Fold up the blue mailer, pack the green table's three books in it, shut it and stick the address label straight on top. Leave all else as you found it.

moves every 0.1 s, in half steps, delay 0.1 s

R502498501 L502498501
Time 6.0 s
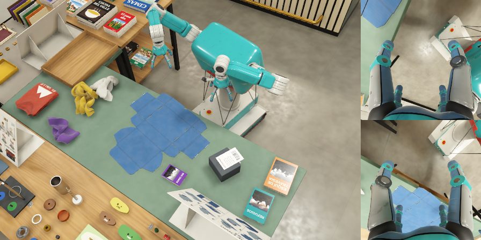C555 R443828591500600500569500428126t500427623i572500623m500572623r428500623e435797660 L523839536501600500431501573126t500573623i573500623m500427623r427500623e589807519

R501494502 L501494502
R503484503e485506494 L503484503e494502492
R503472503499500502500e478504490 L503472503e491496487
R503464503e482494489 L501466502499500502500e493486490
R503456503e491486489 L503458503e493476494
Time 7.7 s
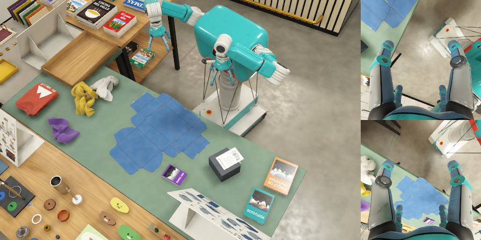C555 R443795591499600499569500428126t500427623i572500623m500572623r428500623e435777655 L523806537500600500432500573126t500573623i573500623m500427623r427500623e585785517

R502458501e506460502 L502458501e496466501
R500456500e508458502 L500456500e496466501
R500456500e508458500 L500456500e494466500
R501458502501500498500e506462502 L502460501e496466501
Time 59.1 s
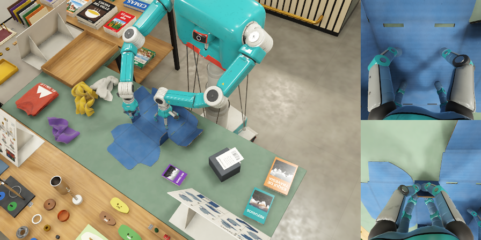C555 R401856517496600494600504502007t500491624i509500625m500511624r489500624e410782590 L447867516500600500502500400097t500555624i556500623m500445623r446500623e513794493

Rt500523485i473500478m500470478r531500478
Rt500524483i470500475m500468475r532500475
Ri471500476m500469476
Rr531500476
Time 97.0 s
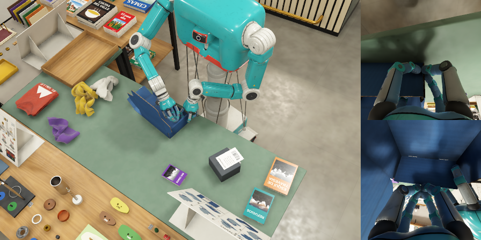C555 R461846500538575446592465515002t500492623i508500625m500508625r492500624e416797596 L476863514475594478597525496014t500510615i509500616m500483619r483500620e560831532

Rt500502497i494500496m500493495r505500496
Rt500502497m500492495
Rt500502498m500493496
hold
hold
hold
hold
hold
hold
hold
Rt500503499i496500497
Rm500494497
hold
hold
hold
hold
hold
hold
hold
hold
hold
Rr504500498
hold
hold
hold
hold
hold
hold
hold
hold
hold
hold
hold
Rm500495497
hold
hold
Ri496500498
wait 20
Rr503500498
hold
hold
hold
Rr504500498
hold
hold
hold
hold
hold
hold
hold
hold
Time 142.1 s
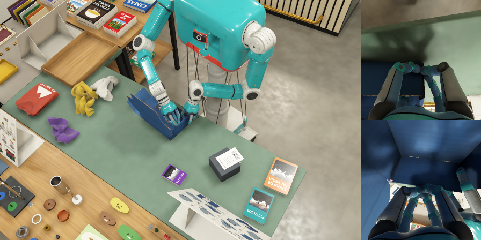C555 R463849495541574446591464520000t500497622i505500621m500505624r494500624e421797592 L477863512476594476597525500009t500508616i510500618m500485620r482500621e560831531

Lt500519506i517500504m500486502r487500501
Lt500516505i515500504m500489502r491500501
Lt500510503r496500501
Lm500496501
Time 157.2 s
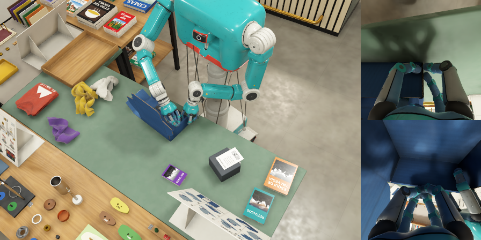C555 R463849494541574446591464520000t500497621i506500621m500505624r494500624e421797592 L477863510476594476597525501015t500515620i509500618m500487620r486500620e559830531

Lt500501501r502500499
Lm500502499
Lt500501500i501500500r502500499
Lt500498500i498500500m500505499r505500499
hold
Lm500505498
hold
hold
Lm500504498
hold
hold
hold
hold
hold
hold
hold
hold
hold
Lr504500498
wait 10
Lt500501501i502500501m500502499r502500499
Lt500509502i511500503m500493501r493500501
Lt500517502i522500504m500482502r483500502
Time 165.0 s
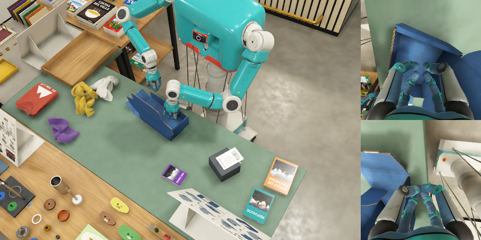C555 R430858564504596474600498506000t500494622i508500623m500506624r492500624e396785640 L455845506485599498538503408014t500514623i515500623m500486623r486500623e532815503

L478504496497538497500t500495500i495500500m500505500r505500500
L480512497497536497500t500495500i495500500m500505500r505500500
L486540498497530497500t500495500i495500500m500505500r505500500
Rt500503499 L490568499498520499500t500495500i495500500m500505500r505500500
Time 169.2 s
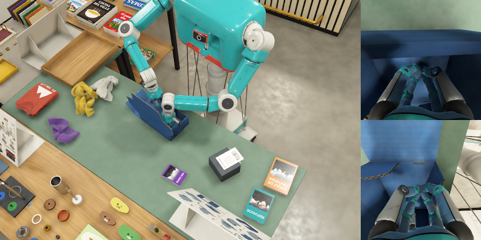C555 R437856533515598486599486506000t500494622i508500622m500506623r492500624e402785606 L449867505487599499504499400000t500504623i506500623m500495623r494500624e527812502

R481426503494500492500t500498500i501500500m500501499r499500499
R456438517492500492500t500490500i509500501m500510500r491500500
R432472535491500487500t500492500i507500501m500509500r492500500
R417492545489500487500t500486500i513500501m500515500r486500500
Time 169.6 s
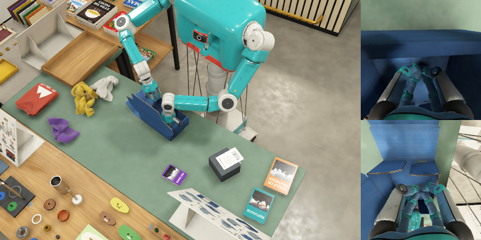C555 R431844536520596481598481506008t500489622i512500623m500510623r488500623e397779611 L449867505487599499504499400000t500504623i506500623m500495623r494500624e527812502

R411500550487500486500t500495500i506500500m500507500r494500500
R411506552488500484500t500489500i511500500m500512500r489500500
R412510554488500484500t500496501i505500500m500505500r495500500
R420516555486500484500t500489501i511500500m500511500r489500500
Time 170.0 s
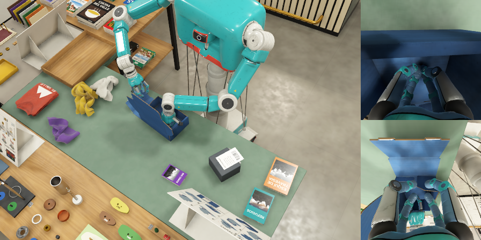C555 R412845547531591472595471509031t500478622i522500623m500522623r478500623e393778630 L449867505487599499504499400000t500504623i506500623m500495623r494500624e527812502

R427522552484500483500t500496500i505500500m500505500r495500500
R436530551483500481500t500489500i512500500m500511500r489500500
R446538545483500481500t500497500i504500500m500504500r497500500
R470560525484500483500t500490500i511500500m500511500r490500500
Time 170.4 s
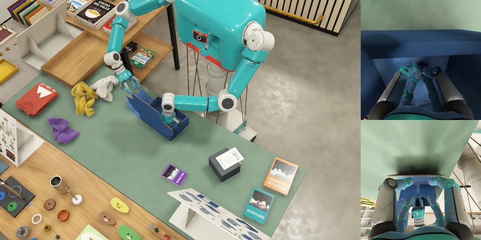C555 R398850559542582461590459513048t500469623i531500623m500531623r469500623e394781644 L449867505487599499504499400000t500504623i506500623m500495623r494500624e527812502

R493574502485498486500t500493500
R504552495492498492500
hold
hold
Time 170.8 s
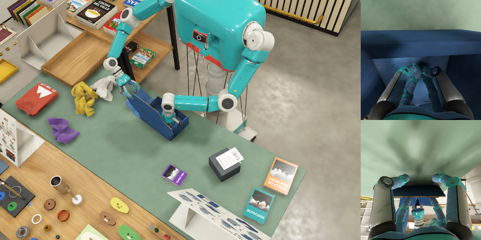C555 R396861560550574455586453517065t500461623i539500623m500539623r462500623e399791643 L449867505487599499504499400000t500504623i506500623m500495623r494500624e527812502

R498500499
R499500496
R515500477e497498487
R532500459e500502477
R538498453e503506476
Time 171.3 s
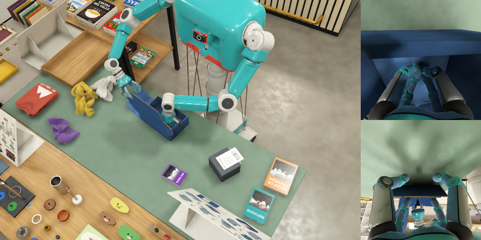C555 R399861557549575455587453517066t500461623i540500623m500540623r461500623e399791642 L449867505487599499504499400000t500504623i506500623m500495623r494500624e527812502

R540496455e503506476
R539488459e499500481
R535476462e496492484
R529462469e492486492
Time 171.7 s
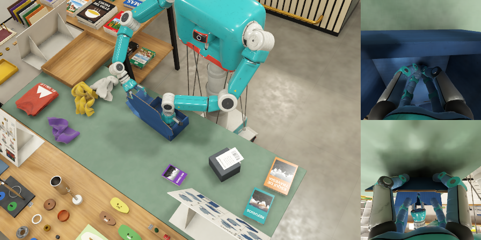C555 R407859548549575455587453517066t500461623i540500623m500540623r461500623e399792637 L449867505487599499504499400000t500504623i506500623m500495623r494500624e527812502

R524450473e488480497
R524450473e489480495
R529454471i498500500e491482489
R532460467499502498500e494486484
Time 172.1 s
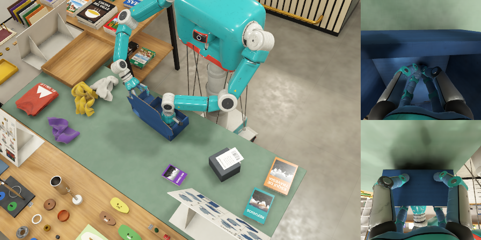C555 R413849542549575455587453517066t500461623i542500623m500540623r461500623e397788635 L449867505487599499504499400000t500504623i506500623m500495623r494500624e527812502

R532470467i496500500
R520484479
R501498496
R474508526499500498500i496500500
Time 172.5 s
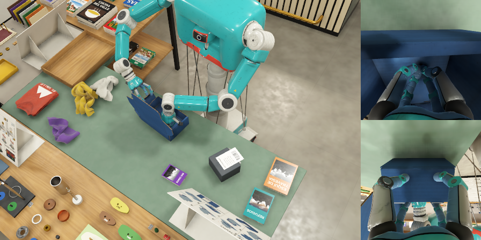C555 R419844538549575455587453517066t500461623i541500623m500540623r461500623e396785632 L449867505487599499504499400000t500504623i506500623m500495623r494500624e527812502

R451514555497500495500i496500500
R450504573495500495500i497500499
R460494584495500495500
R468494586495500495500i501500500e501482577
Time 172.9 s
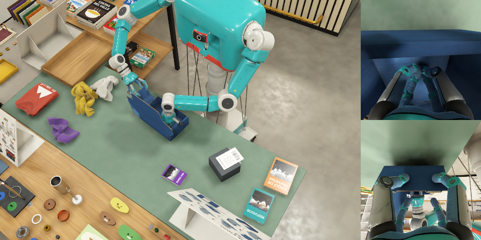C555 R410845551551572453585451518066t500461623i538500623m500540623r461500623e396786641 L449867505487599499504499400000t500504623i506500623m500495623r494500624e527812502

R472502586497500495500
R477514583497500495500
R481530574t500501500i499500500m500499500r501500500
R490556545i499500500
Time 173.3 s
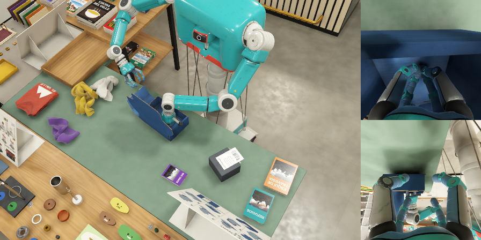C555 R405847569553569451584449519066t500461623i539500623m500540623r461500623e398783658 L449867505487599499504499400000t500504623i506500623m500495623r494500624e527812502

R498574516i499500500
R501554502i501500500m500499500
hold
hold
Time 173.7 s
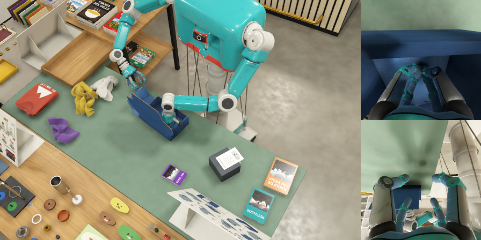C555 R404858574553569451584449519065t500461623i538500623m500539623r461500623e401789659 L449867505487599499504499400000t500504623i506500623m500495623r494500624e527812502

R499500498
hold
hold
R516506482t500499500i501500500m500501500r499500500
R534510466499500498500t500497500i503500500m500503500r497500500e501512482
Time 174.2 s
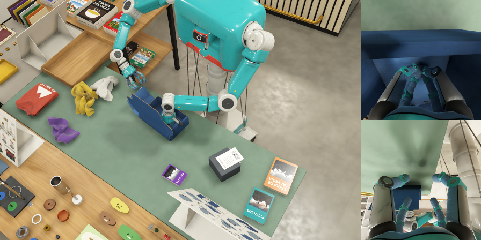C555 R404858574553569451584449519064t500461623i539500623m500539623r461500623e401789659 L449867505487599499504499400000t500504623i506500623m500495623r494500624e527812502

R542510462497500495500e503516480
R539506463495500495500t500496500i504500500m500504500r496500500e505516483
R539492465495500495500t500494500i506500500m500506500r494500500
R538478469495500495500t500496500i504500500m500504500r496500500
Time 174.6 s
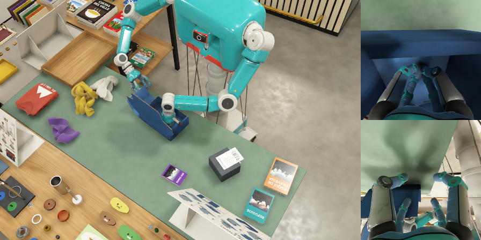C555 R413860566555567450582447520070t500458623i541500623m500541623r459500623e402792655 L449867505487599499504499400000t500504623i506500623m500495623r494500624e527812502

R538474469495500495500t500493500i508500500m500508500r490500500
R540474468495500496500t500497500i504500500m500504500r492500500
R541476466t500492500i508500500m500508500r486500499
R539480465499504502500t500497500i503500500m500503500r490500499
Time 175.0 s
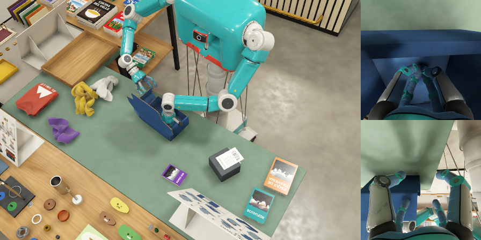C555 R422855560557563447581445522083t500452623i548500623m500548623r453500623e402793654 L449867505487599499504499400000t500504623i506500623m500495623r494500624e527812502

R536490468500512515500t500494500i506500500m500506500r487500499
R532498474501518525500r491500499
R527500478501520527500i504500500m500504500r492500499
R522500481497518526500t500498500r496500500
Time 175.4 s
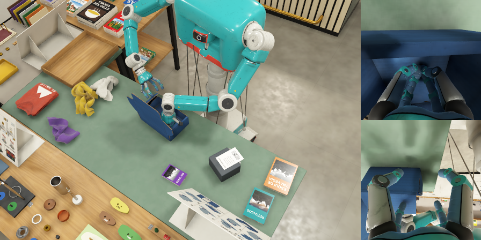C555 R430852553546568443587454516094t500446623i553500623m500553624r441500623e400791651 L449867505487599499504499400000t500504623i506500623m500495623r494500624e527812502

R516504486494518528500r499500500
R512506487494520529500t500501500i499500500m500499500r503500501
R506506487491522531500t500501500i499500500r506500501
R504506487489522530500t500502500i498500500r504500501
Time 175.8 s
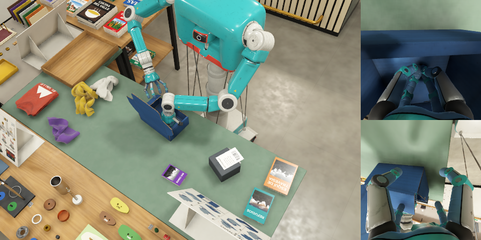C555 R434853550523573435596473504097t500445623i555500623m500555624r437500622e404796652 L449867505487599499504499400000t500504623i506500623m500495623r494500624e527812502

R504506487488522530500t500503500i497500500m500497500r507500501
R502506486488522530500i495500500m500496500r509500501
R499504487489518526500i495500500r506500501
R499504487490514522500t500504500i495500500m500496500r508500500
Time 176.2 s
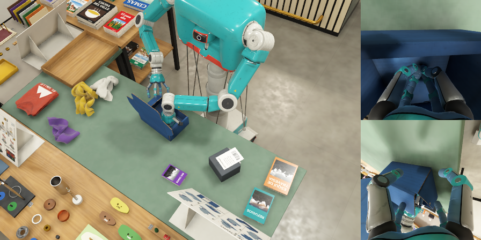C555 R435854547496569427599494489092t500448623i552500623m500553623r442500623e417810656 L449867505487599499504499400000t500504623i506500623m500495623r494500624e527812502

R499504489491510516500t500502500i495500500m500496500r505500500
R499502489492508512500t500497500i495500500m500496500r507500500
R498500491495508509500t500495500i495500500m500496500r500500501
R498498491495506509500i495500500m500496500r499500500
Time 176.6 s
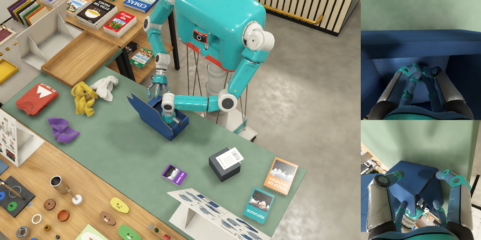C555 R434854545481561424598506480086t500450623i547500623m500548623r448500623e427817656 L449867505487599499504499400000t500504623i506500623m500495623r494500624e527812502

R498500491495506509500i495500500m500495500
R498500491494506507500i495500500m500493500
R499498489494506507500i495500500m500495500
R498498491496504507500i495500500m500495500
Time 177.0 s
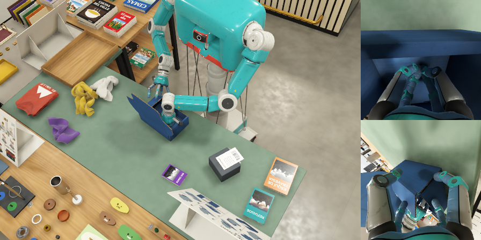C555 R434854544473557422596511475085t500445623i541500623m500544623r447500623e433820656 L449867505487599499504499400000t500504623i506500623m500495623r494500624e527812502

R496498491496504505500i499500500m500495500
R496498491i499500500m500495500
Rm500495500
Rt500509500i492500499m500493499r508500500
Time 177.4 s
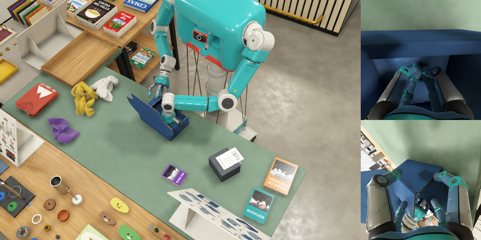C555 R435854544469554422595514472083t500445623i542500623m500542623r447500623e436822656 L449867505487599499504499400000t500504623i506500623m500495623r494500624e527812502

Rt500511499i490500498m500490498r511500500
Rt500509499
Rt500506500i489500499m500490499r510500500
Rt500504500m500491499
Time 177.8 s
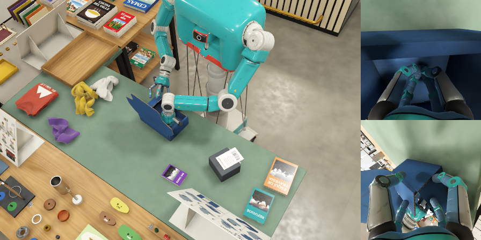C555 R435854543469554422595514472070t500455623i536500622m500538622r453500623e436822656 L448867505487599499504499400000t500504623i506500623m500495623r494500624e527812502

hold
Ri494500499
hold
R496502493501500502500
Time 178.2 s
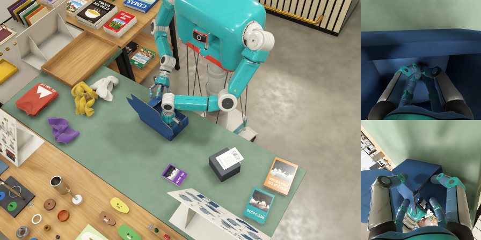C555 R435854543469554422595514472065t500458623i535500623m500537623r456500623e436822656 L448867505487599499504499400000t500504623i506500623m500495623r494500624e527812502

R498514491509500511500
R499526487520498518500
R497528489528496518500
R491524493532496513500t500506500i493500500m500492500r509500499
